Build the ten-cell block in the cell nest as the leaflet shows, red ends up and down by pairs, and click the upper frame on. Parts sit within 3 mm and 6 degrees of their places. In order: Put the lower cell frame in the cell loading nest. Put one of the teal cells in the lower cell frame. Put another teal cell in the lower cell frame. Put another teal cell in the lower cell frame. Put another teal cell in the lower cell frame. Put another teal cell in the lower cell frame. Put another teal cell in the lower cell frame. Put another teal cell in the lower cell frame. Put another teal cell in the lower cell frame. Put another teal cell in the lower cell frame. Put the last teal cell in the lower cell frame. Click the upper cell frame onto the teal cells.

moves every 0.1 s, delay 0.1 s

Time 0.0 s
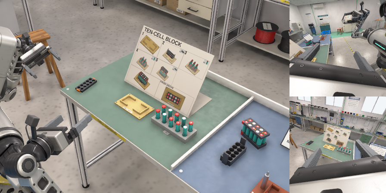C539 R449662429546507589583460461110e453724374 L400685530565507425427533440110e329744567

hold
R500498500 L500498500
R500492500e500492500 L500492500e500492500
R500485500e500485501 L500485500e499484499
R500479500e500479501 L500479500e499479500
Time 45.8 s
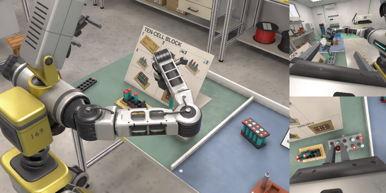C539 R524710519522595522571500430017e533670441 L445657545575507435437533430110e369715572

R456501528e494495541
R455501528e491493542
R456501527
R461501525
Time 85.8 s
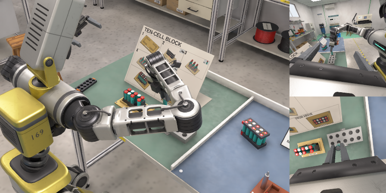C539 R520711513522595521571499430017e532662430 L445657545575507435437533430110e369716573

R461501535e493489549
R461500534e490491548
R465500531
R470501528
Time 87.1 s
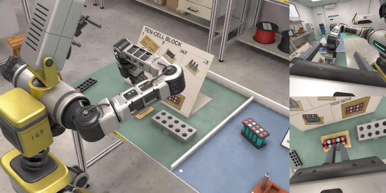C539 R491713539521595522571500430017e522658470 L445657545575507435437533430110e369716573

R500513500
R500524500
R500528500
R500526500
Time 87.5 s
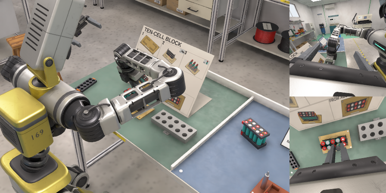C539 R491720539521595522571500430017e523660470 L445657545575507435437533430110e369716573

R500522499
R500518500500500500510
R500510500
R500503500
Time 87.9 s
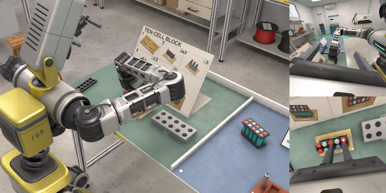C539 R491729539521595522571500430027e523666471 L445657545575507435437533430110e369716573

hold
hold
R500486500
R500472499e499482496
R504465493
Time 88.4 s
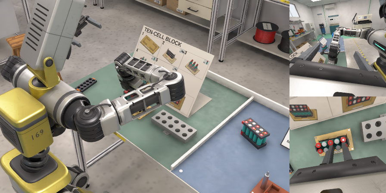C539 R491727539521595522571500430027e523665471 L445657545575507435437533430110e369716573

R509467486
R517478474
R524489464
R528494459
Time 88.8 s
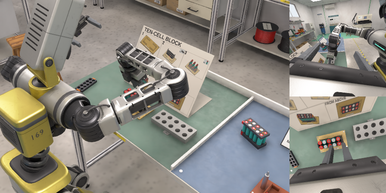C539 R495714533522595522571500430027e526658463 L445657546575507435437533430110e369716573

R530495457
R530496456
R529496456e504506442
R529496456e498505443
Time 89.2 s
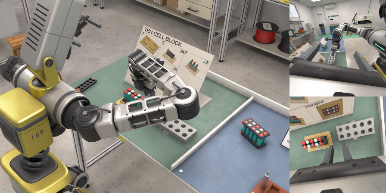C539 R509712512521595522571500430027e532661433 L445657545575507435437533430110e369716573

R530496456
R530496456
R529496457
R524497464
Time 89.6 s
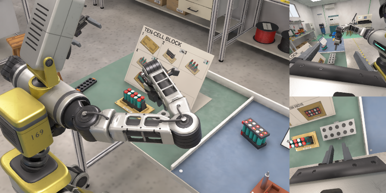C539 R522710492521595522571500430027e527666408 L445657545575507435437533430110e369716573

R517498474 L499502501
R509498486 L496511508499496503500
R503499495 L491521515498492506500
L487530522497489509500
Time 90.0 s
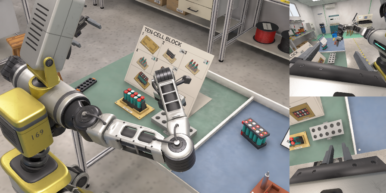C539 R528709483521595522572500430027e524669400 L444659547577508436438532429110e367717572

L484537527496487511500
L483540528496486511500
L483540528496486511500
L484539528496486511500
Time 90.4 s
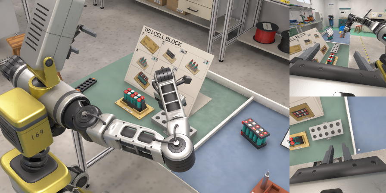C539 R528709482521595522571500430027e524669400 L437676559587518453451517415110e348722560

L484537527496486511500
L487532523496487511500
L490528519496487511496e487502487
L492524515496487511500
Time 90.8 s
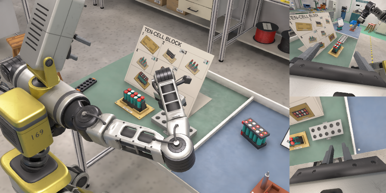C539 R528709482521595522571500430027e524669400 L430691570591530470467505406110e339724552

L494521513497487511494
L495518512497487511500
L496517511496487510500
L497515510496487510497
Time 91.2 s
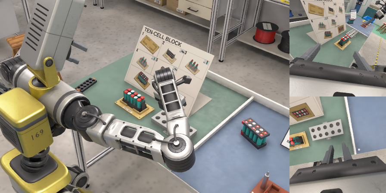C539 R528709482521595522571500430027e524669400 L428699575589542484484497401104e335723550

L498514508496487510493
L498513507496487510500
L498512507497487510497
L499512506497487510500
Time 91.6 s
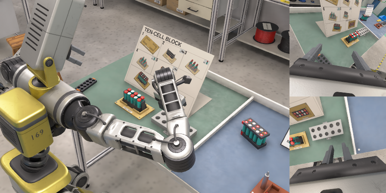C539 R528709482521595522571500430027e524669400 L427706579584555499505489401097e332720550

L499511505496487510497
L499510505496487511500
L500510504496488511496
L500510504496487510500
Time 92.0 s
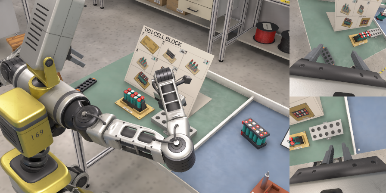C539 R528709482521595522571500430027e524669400 L426711582573567511527487405091e329713554

L499510504496486510496
L499510503496486511500
L499510503496486511496
L499511504496486511500e515487518
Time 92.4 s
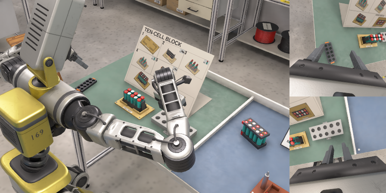C539 R528709482522595522571500430027e524669400 L426715583558579520548487413083e329702562

L499513503496486511496e523503516
L499514502495486511500
L498516502495486511496
L499520502496486512500
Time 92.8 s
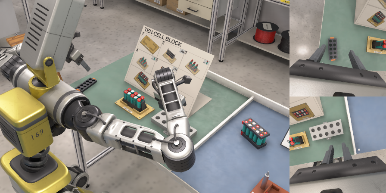C539 R528709482521595521571500430027e524669400 L425722585536590525569492428071e341702570

L499523502496487511500e524511507
L500515501498492506500e512504504
hold
R500500500 L500500500500500500500
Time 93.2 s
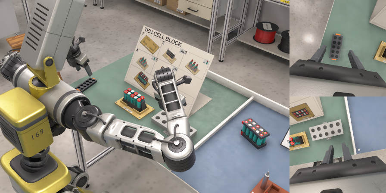C539 R528709483521595522571500430027e524669400 L425729585521594526580499440071e347705572

hold
L500502500
L499512500499498502500
L499521500499497503500
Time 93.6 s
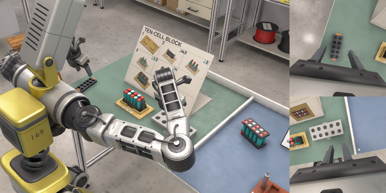C539 R528709483521595522571500430027e524669400 L425730586520594526580499440071e347705572

L500516500
L500506500
hold
hold
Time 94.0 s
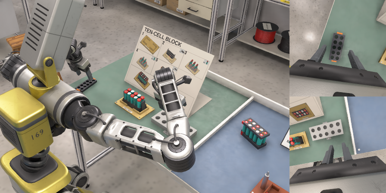C539 R528709483521595522571500430027e524669400 L425735586518595525582500442071e347707571

L500508500500499500493
L499517500500499500490
L499523500
L500524501
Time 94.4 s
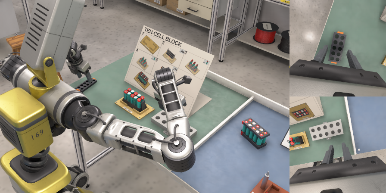C539 R528709483521595522571500430027e524669400 L425742586517595525582500443061e346708570

L500520500
L500514500
L500507500
hold
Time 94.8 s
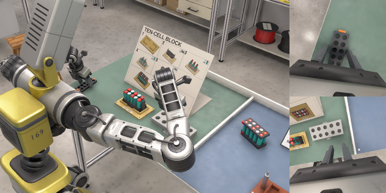C539 R528709483521595522571500430027e524669400 L425748586517595525582500443061e345710568

hold
L500500500500499500460
L500500500500499500460
L500500500500500500460
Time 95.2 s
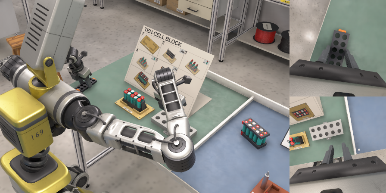C539 R528709483521595522571500430027e524669400 L425748586517595525583500444046e345710568

L500499500500501500490
L500497500500500500490
L500486500500500500490
L500472500
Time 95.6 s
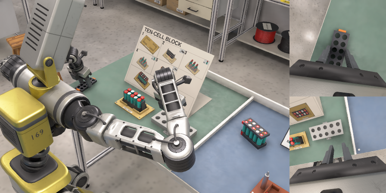C539 R528709483521595522571500430027e524669400 L425747586517595525583500443046e345710568

L500459500
L501453500500501500500e511485513
L506460496500506500500e511482514
L511472493500511500500e511484512
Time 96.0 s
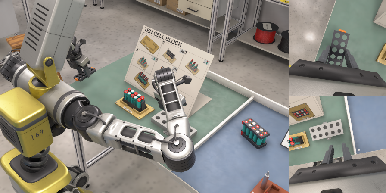C539 R528709483521595522571500430027e524669400 L426727585519595525580500440046e349703574

L514485492500514500500e510489509
L515494491500515500500e509495506
L516498490500516500500
L517500490500518499500
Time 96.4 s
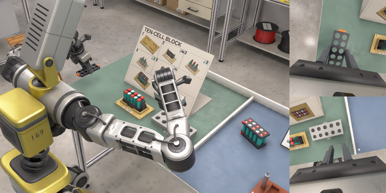C539 R528709483521595521571500430027e524669400 L431723582523595521567500426046e353700577

L518501489500518499500
L517500489500518500500
L518500488500519500500
L518501488500519500500
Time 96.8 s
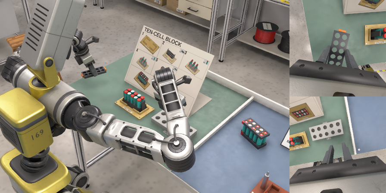C539 R528709483521595522571500430027e524669400 L439723577528595514544500410046e358702578

L518501489500518500500
L518501488499518500500
L518500487500519500500
L519501487500519500500
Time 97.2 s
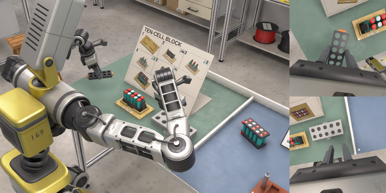C539 R528709483521595522571500430027e524669400 L447724571530595505517500401046e365703579

L520501487500518499500
L521500486500518499500
L523500484500519500500
L524501484500519500500
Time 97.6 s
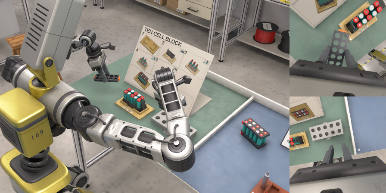C539 R528709483522595522571500430027e524669400 L457724564531595495484500401046e377705579

L525501483500518500500
L527501482500518500500
L531501479500519500500
L534501478500518499500
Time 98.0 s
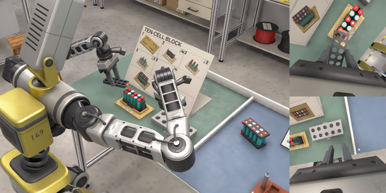C539 R528709483522595521571500430027e524669400 L468725558528595488460500408046e387704578

L535501477500517499500
L533501478500516500500
L526501483500513500500
L519501488500509499500
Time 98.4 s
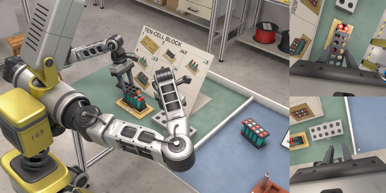C539 R528709483521595521571500430027e524669400 L482725548524595481438500421046e404703574

L514504491500507499500
L511505493500505500500
L506504496500503500500
hold
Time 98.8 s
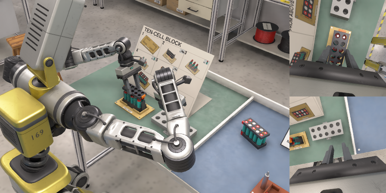C539 R528709483521595522571500430027e524669400 L488727544522595478431500428046e411702571

hold
hold
L499505500
L498509499
L498510500
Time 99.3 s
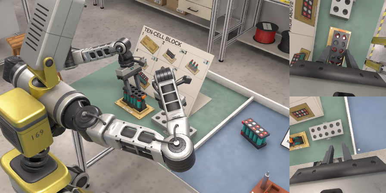C539 R528709483521595522571500430027e524669400 L488728544522595478431500428046e410702571

L499508500e498507497
L500508500
L500509500
L500511500
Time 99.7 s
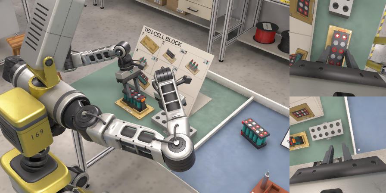C539 R528709483521595522571500430027e524669400 L488731544523595478431500428046e409705570

L500514500
L500514500500499501500
L500513500
L500510500
L500505500
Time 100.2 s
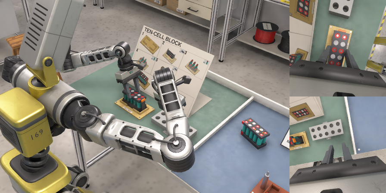C539 R528709482522595522571500430027e524669400 L488732544523595478431500428046e409705570

L500500500
L500497500
L500496500
hold
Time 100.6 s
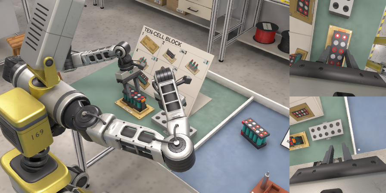C539 R528709483521595521571500430027e524669400 L488732544523595478431500428046e409705570

hold
hold
L500500500
L500501500500500500520
L500501500
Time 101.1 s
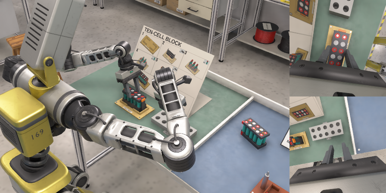C539 R528709483521595522571500430027e524669400 L488731544522595479431500428046e410704570

hold
hold
L500500500
L500491500
L498480500
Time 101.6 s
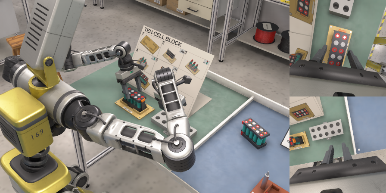C539 R528709483521595522571500430027e524669400 L488731544522595479431500428066e410704570

L492470498
L486465496e496476512
L482464495e491468516
L480466494e491472513
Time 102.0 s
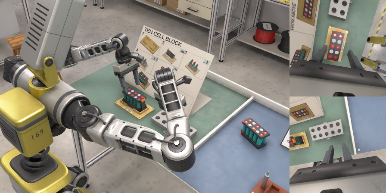C539 R528709483521595522571500430027e524669400 L484719543522595479431500427066e410698573

L483473494e491477510
L488481496e493481507
L494490498e496488504
hold
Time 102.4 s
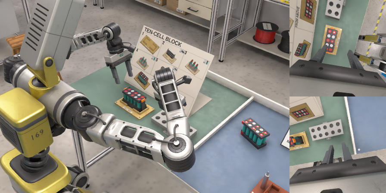C539 R528709483521595522571500430027e524669400 L477707541522595479431500427066e406687578

hold
hold
hold
hold
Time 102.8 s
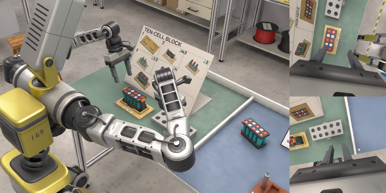C539 R528709483521595522571500430027e524669400 L477707540522595479431500427066e405686578

hold
hold
hold
hold
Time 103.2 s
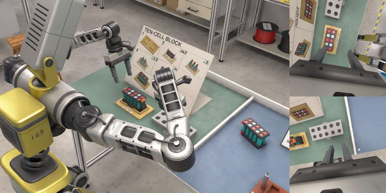C539 R528709483521595522571500430027e524669400 L477707540522595479431500427066e405686578

hold
hold
hold
hold
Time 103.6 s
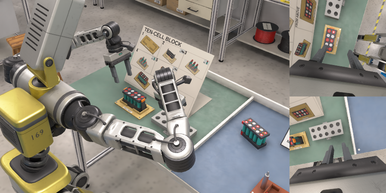C539 R528709483521595522571500430027e524669400 L477707540522595479431500427066e405686578

done
